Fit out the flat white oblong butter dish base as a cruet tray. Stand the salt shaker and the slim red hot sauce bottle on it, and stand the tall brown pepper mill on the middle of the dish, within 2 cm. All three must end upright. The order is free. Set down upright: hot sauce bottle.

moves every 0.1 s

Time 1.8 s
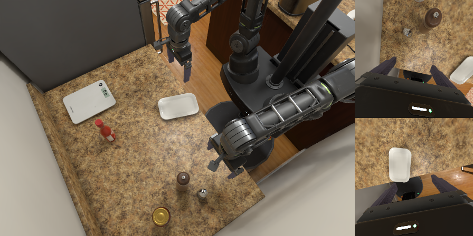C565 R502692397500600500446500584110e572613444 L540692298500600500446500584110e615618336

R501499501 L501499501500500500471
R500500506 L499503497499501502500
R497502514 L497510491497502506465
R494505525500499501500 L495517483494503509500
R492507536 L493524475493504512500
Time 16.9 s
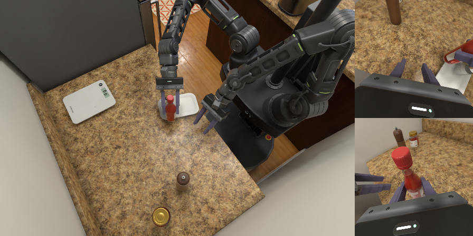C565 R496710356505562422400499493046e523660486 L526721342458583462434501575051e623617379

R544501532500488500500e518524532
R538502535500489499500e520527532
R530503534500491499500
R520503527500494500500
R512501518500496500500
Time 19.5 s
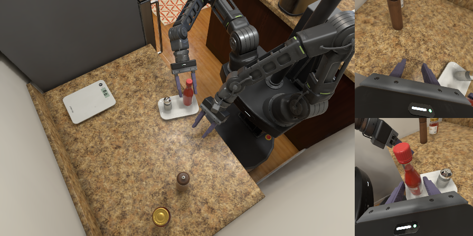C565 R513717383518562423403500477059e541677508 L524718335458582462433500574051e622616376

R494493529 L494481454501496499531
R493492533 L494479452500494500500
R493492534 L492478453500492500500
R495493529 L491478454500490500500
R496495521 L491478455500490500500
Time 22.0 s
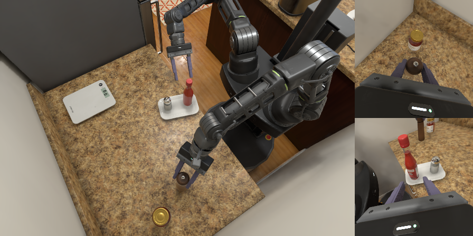C565 R508713402518562423403500477059e554682514 L505704282467582454418500558047e598621353

L501484511500501500500
L500482526500504500500
L500484540499507500500
L499488548499508500500
L499493550500508500500
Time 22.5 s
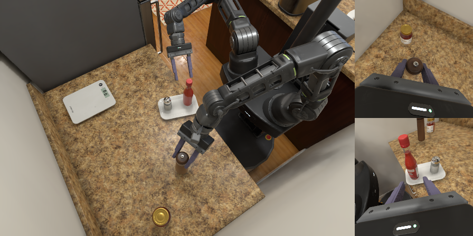C565 R508713402519562423403500476059e554682514 L504696299463582456424500565047e606618358

L499496551501508500500
L500496551501507500500
L500497551500506500500e509498519
L500497551500505500500e507500520
L500498551500504500500
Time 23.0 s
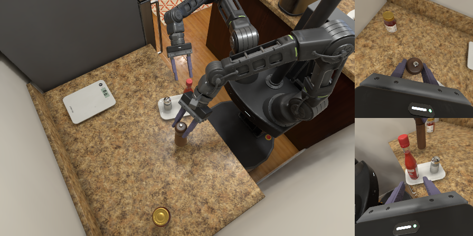C565 R508713402518562423403500477059e554682514 L503695331458582462433500574047e612616367

L501499551500504500500
L500500551500504500500
L501501550501503500500
L501503547501503500500
L501503541500503500500
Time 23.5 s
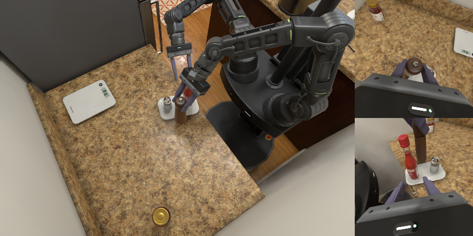C565 R508713402518562423403500477059e554682514 L502696356456582464438500578047e614618377

L501502530
L501502520
L501501509
hold
hold
hold
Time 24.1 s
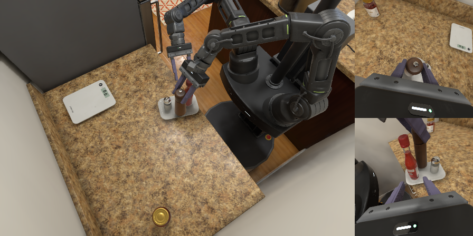C565 R508713402518562423403500477059e554682514 L502697366455582465439500579047e614619381

hold
L499501507
L498504514
L498509514
L498512509
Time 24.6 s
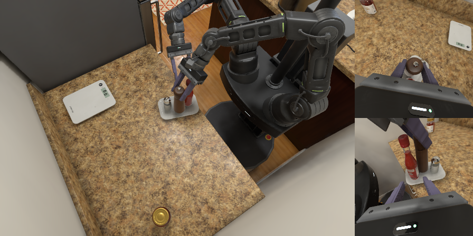C565 R508713402518562423403500477059e554682514 L501700371455582465439500579047e612621384

L500510504
L501506501500500500513
L501502500
hold
R501500500
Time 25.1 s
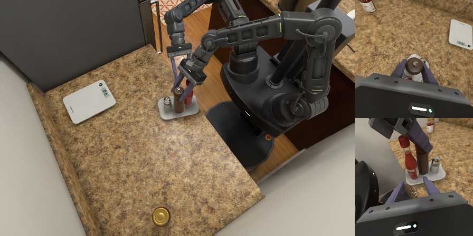C565 R508713402518562423403500477059e554682514 L500702372455582465439500579052e611621386

hold
hold
hold
hold
L506494502
L511485506
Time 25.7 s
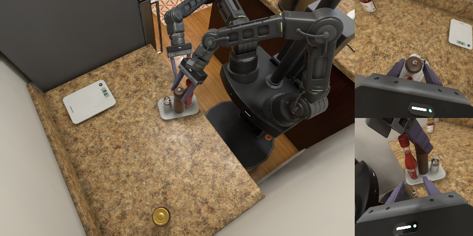C565 R508713402518562423403500477059e554682514 L501702372455582465439501579060e612621385

L513474507
L512464507500500501524
L506458504500501501500
L500457500
L498463498
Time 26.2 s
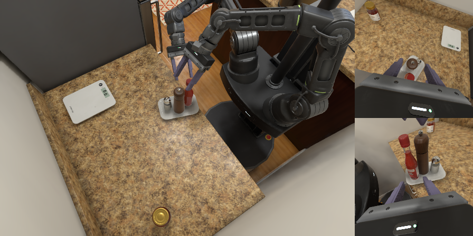C565 R509713402518562423403500477059e554682514 L505680375454582466440500580074e619618380

L498472498
L500485499
hold
hold
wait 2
L501500499500501500500
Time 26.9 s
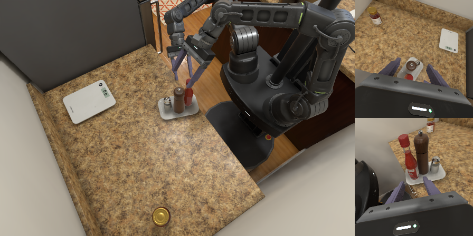C565 R509713402518562423403500477059e554682514 L504675375454582465440500580084e618618379

L500500499
hold
hold
hold
hold
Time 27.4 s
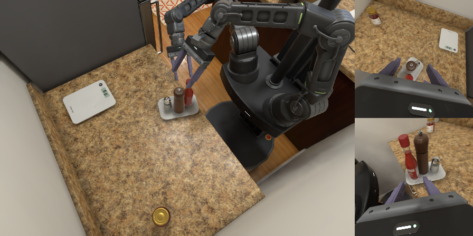C565 R509713402518562423403500477059e554682514 L504675375454582466440500580084e618618379

hold
hold
hold
hold
hold
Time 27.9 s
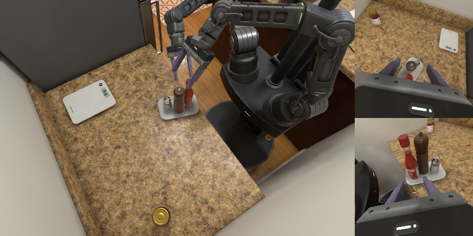C565 R509713402518562423403500477059e554682514 L504675375454582466440500580084e618618379

done
